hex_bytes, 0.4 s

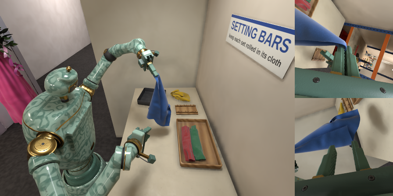R -27 530 473, 40 35 85, -20 94 -29, 30. L 25 332 682, 44 52 -73, 13 -84 -53, 2. Base. Camera 786, -3 57 82, 100 5 0

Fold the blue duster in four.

7D48348BB8CA62BAA1B9A7AC7F47B679D6948E0FB2800800800
